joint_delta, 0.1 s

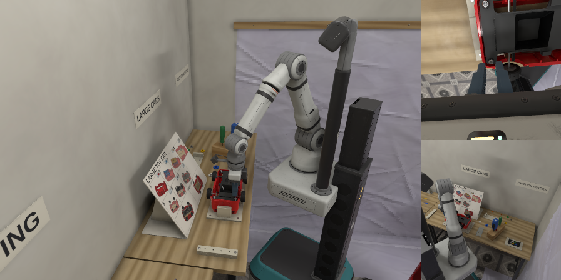R joints -74 21 119 0 40 44, 179 440 126, 0 0 -100, 50 -87 0, 15. Torso joints 482. Camera -390 1251 867, 58 -68 -45, -76 -64 -2

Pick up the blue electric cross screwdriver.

R507452489502555491540
